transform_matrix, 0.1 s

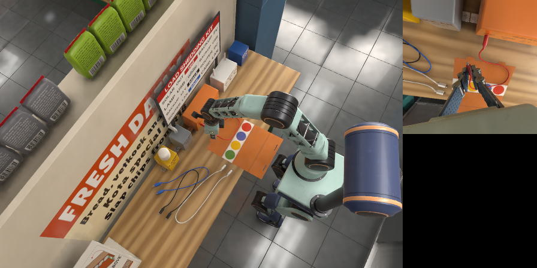R 471 61 90, 0 -1 -100, 42 -91 0, 11. Base. Camera 166 489 1451, 24 -27 -93, -85 -52 -7
matrix: 0.909 0.417 -0.003 0.471 0.417 -0.909 -0.006 0.061 -0.005 0.004 -1.000 0.090; gripper: 0.011
base: 0.000 0.000 0.000

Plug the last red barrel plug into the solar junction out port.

matrix: 0.979 0.202 -0.007 0.492 0.202 -0.979 0.003 0.107 -0.006 -0.004 -1.000 0.079; gripper: 0.000
